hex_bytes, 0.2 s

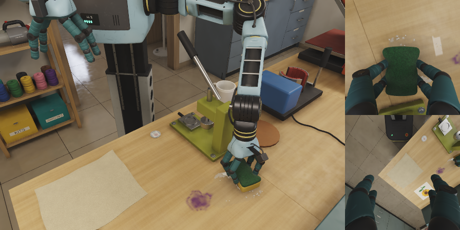R -247 233 536, 0 100 0, 99 0 -13, 112, tips 19 -66 131, 19 66 131, -19 66 131, -19 -66 131. L 206 600 481, 7 98 -16, -93 0 -36, 48, tips 19 31 132, 19 -33 132, -19 -34 131, -19 31 131. Camera 620, 0 62 79, 100 1 0

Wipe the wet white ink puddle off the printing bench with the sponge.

8008008008008008000008008008008008008008008008008008008008048617F7800800800B4F800800800800800800800800800800800800
